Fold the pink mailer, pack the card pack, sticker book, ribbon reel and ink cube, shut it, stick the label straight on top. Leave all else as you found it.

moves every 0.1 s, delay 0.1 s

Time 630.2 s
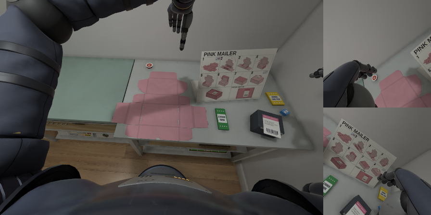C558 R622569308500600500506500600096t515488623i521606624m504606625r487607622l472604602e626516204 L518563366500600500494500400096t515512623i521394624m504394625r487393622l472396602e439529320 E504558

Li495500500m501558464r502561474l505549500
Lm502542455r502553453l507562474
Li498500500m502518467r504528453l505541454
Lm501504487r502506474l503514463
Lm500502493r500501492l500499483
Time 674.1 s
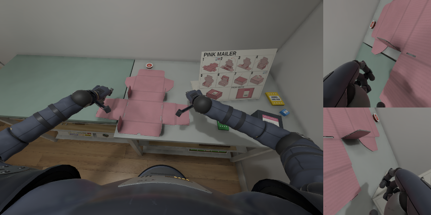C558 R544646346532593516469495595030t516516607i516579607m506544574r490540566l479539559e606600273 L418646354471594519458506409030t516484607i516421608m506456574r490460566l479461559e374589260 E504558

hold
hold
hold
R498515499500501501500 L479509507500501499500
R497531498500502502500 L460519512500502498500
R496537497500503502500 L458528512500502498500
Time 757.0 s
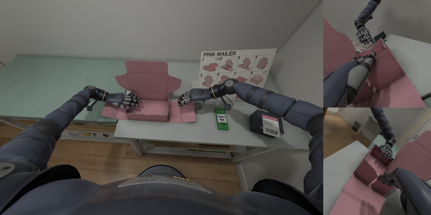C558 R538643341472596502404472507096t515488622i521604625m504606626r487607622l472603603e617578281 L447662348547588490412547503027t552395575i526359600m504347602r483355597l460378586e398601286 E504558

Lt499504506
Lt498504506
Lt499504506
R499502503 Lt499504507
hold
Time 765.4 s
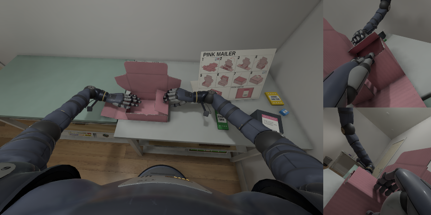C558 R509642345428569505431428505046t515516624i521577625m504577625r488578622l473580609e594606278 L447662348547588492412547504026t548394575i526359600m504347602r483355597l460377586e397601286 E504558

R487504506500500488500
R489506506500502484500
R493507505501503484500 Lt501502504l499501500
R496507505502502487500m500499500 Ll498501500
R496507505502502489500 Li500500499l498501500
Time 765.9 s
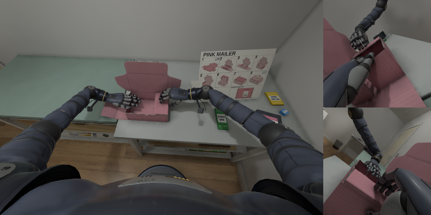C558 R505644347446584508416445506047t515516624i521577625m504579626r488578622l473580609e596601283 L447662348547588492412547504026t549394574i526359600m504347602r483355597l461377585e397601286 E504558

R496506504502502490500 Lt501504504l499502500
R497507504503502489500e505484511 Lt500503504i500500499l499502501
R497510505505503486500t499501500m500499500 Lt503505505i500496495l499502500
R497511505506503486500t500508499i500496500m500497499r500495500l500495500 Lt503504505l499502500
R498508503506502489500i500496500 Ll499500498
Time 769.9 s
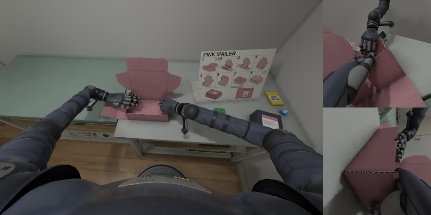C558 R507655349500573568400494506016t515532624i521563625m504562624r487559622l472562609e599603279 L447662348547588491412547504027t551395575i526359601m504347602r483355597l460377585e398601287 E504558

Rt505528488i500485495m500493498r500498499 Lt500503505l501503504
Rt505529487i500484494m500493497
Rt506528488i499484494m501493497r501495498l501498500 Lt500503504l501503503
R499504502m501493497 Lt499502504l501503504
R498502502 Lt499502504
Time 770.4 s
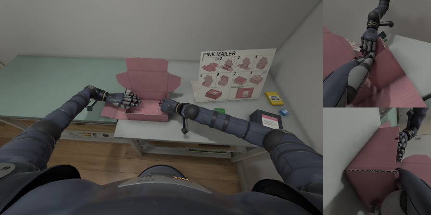C558 R508656349501574568400495507010t514535623i521560624m504560624r488559621l472561609e599603279 L447662348546588492412547504026t550395574i526359601m504347602r483355597l460377585e397601286 E504558

R499500502 Lt499502505l500504504
R499498502 Lt499503505l500504505
R499497502 Lt500504505
R499497502 Lt499504506l500504504
Lt501504506l501504504
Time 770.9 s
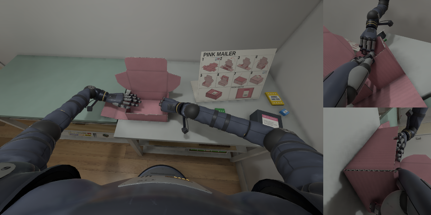C558 R508654349501574567400495507010t515535623i520560624m505560624r488559621l473560609e599603279 L447662348547588492412547504026t550394574i526359601m504347602r483355597l460375583e397601286 E504558

R499500502 Lt500503506l501504504
Ll500504504
Lt501504506
hold
Lt501505506l500502503
Lt503506507
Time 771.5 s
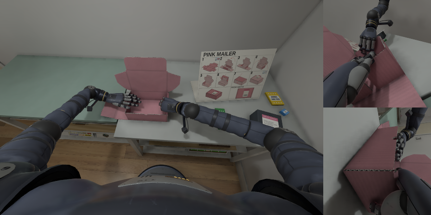C558 R508654349501574567400495507010t515535623i520560624m505560624r488559621l473560609e599602279 L447662348547588491412547503026t551394574i526359600m504347602r483355597l460379586e397601286 E504558

R500504502500500502500 Lt502505507
R500507502500500504500 Lt501504506
R500509502500501502500 Lt500504506
R499510502500501498500 Lt501504506
R498512502 Lt503505506
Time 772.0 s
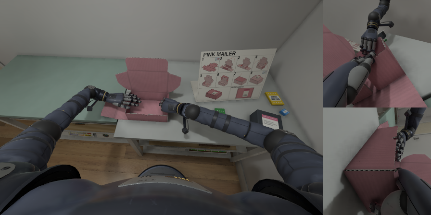C558 R508656349499574567401492507010t514535623i520560624m505560624r488559621l473560609e599603278 L447662348547588491412547504026t551395574i526359600m504347602r483355597l460378586e397601286 E504558

R498516502 Lt503505506
R499519502499500499500t505528487i500487495m500495498r500497499 Lt501504506
R499522502 Lt503505506l501502503
Ri500490496
R498521503m500497499 L497518498t502504505l501502503
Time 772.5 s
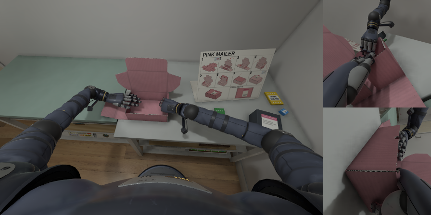C558 R507657350501574567401494508006t512536622i520556623m504557623r488558621l473560609e597604279 L447662349546588491412547503027t550395575i526359600m504347602r483355597l460377585e397601288 E504558

R498521503t507527488 Lt504505504
Lt504504504l501504504
Rr500498499
Lt504503504l501503503
R499520503t507525490i500494498m500499500 Lt503504504l501503503
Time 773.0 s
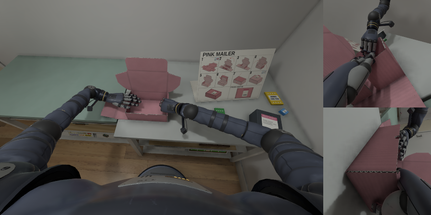C558 R507657350502575566401495509004t511536622i520554622m504556622r488557621l473560609e597604280 L446662349546588491412547503027t550395575i526359600m504347602r483355597l460378586e397601288 E504558

Rt506518494i500497499m500501501r500499500 Lt503504504
R498521503t506513496i501500500m500502501r500500501 Lt502504504
Rt506510497i501501500m500502501 Lt504504505l501501502
Rt506509498i500503501m500503501 L498517499t504504505
Rt506508498 Lt503504505l500502502
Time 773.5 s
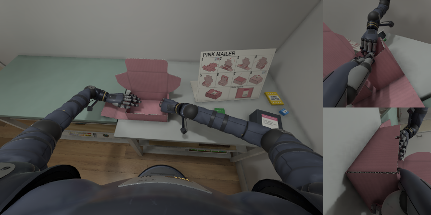C558 R507657349502576565401495509008t510534623i521555623m504558624r487557621l473560609e597604280 L446662348546588491412547503026t548394574i526359600m504347602r483355597l461378586e397601287 E504558

Rt505508498i500503501 Ll499502502
Rt505508498m500501500 Ll499502502
R501518503t505507499r500501500
Lt502504505i500500499l499502502
Rt504507499i500501501
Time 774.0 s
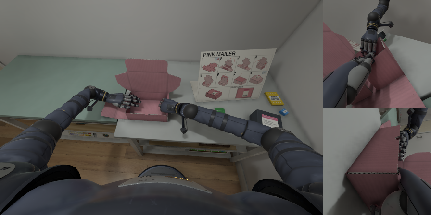C558 R507658349501576565400494508013t512531624i521559624m504560624r487557621l473560609e597603281 L447662348546588491412547503026t548394574i526359600m504347602r483355597l461378586e398601287 E504558

Lt501503506i500500499l498501502
Ri500501500m500501500r500499500 Lt502504506i501496495l498501501
Lt501503505
Lt501504505l499503503
Rt504507498r500501500
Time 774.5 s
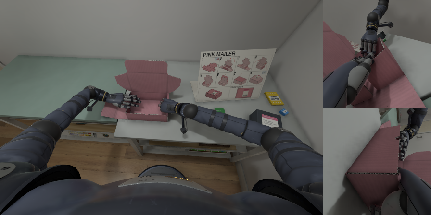C558 R507658350501576565400494508014t512531624i521560624m504561624r487557621l473560609e597603281 L447662348546588492412547504025t547394574i527360601m504347602r483355597l461377585e397601287 E504558

Rr500501500 Ll498501501
Lt502503505
Lt503503505i500497496
Ll498502501
Ll498502501
Ll498502501
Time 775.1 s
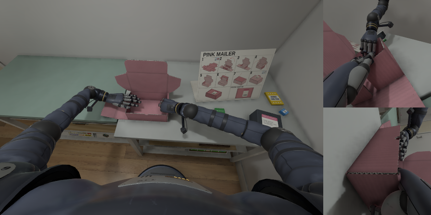C558 R507658350500576565400494508015t512531624i521560624m504561624r487558621l473560609e597603281 L447662348546588492412547504025t548394574i526360601m504347602r483355597l460377585e397601287 E504558

hold
Lt502504504l498502500
Lt503504505l498502500
Ll498501499
Lt506505505l498501498
Lt505505505l498500498
Ll498499497
L499516499t506507507l500501499
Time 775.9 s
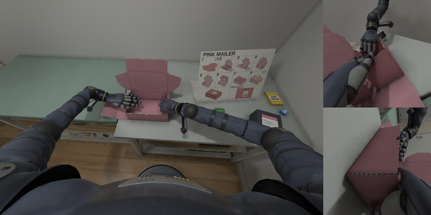C558 R507658349500576565400494508015t512531624i521560624m504561624r487558621l473560609e597603281 L447662348546588491412547503025t550394573i526360601m504347602r483355597l459377584e398601287 E504558

hold
Rt503507499 Ll501503502
Lt503506508l501500501
hold
Lt502505508l501500501
Lt501505507l501500502
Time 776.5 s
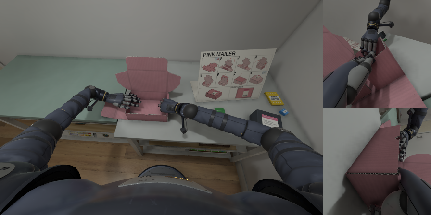C558 R507658349501576564400494508015t512531624i521560624m504561624r487558621l473560609e597603280 L447662348546588489412547502026t552395573i526360601m504347602r483355597l459377582e398601287 E504558

hold
Lt500505507l501501502
Ll500502503
Ll500502503
Lt500504507l500502503
hold
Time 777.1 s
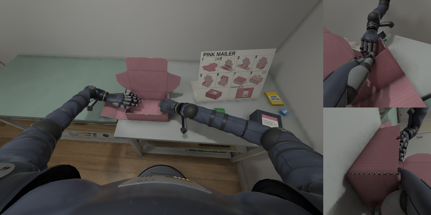C558 R507658349501576564400494508015t512531624i521560624m504561624r487558621l473560609e597603281 L447662348546588490412547503026t550395574i526360601m504347602r483355597l460376583e398601287 E504558

Lt500504506
Ll500503503
hold
Ll500503503
Ll499501502
Lt500504506
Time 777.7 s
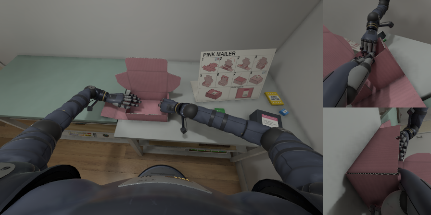C558 R507658349501576564400494508015t512531624i521560624m504561624r487558621l473560609e597603281 L447662348546588490412547503026t549394574i526359601m504347602r483355597l460378586e398601287 E504558

hold
hold
Lt500503506
Ll500503503
Lt501504506
Ll500503503
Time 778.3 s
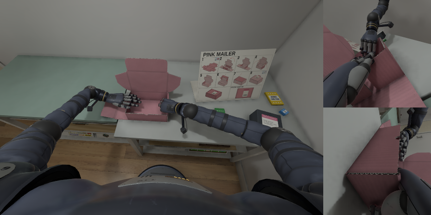C558 R507658350501576564400494508015t512531624i521560624m504561624r487558621l473560609e597603281 L447662348546588491412547504026t549394574i526359601m504347602r483355597l460378585e398601287 E504558

hold
Lt500504506l500502503
hold
Ll500502502
Ll500502502
hold
Lt501504506
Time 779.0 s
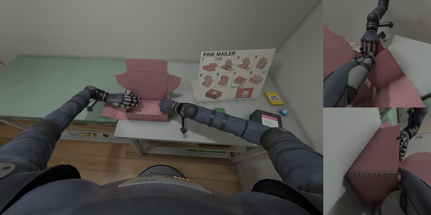C558 R507658350501576564400494508015t512531624i521560624m504561624r487558621l473560609e597603281 L447662348546588491412547504026t548394574i526359601m504347602r483355597l460378586e397601287 E504558

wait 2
Lt501504506l499501501
hold
Lt502504506
hold
Lt503505506l500501501
Lt503505506
Lt504506506
Ll499501502
Lt503505507
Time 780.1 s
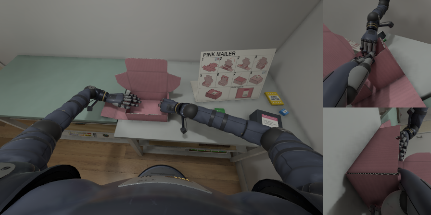C558 R507658349501576564400494508015t512531624i521560624m504561624r487558621l473560609e597603281 L447662348546588490412547503026t550394574i527359600m504347602r483355597l461377585e398601287 E504558

Lt502505507
Lt501504506
Lt503505505l499504505
Lt503505505
Ll499505505
Lt503504505l499505505
